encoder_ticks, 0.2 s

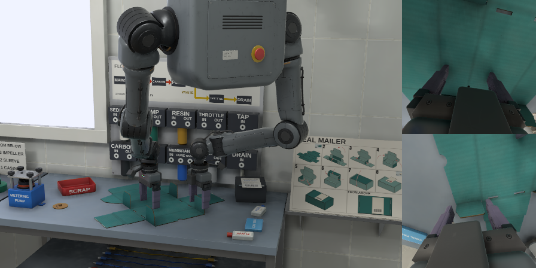R joints -8 10 -26 91 -28 -78 -37, 313 -114 39, 0 0 -100, 100 3 0, 76. L joints 25 -7 -32 42 -18 -66 -39, 471 16 15, 0 0 -100, -100 -3 0, 93. Torso joints 692. Base. Camera -1250 853 731, 83 -51 -23, -53 -85 1
1959,2167,1753,3082,1725,1164,1632,76,2331,1965,1679,2529,1840,1296,1604,93,692,0,0,2048

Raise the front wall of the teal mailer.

1963,2165,1758,3077,1722,1163,1630,76,2333,1961,1671,2502,1851,1318,1601,94,691,0,0,2048
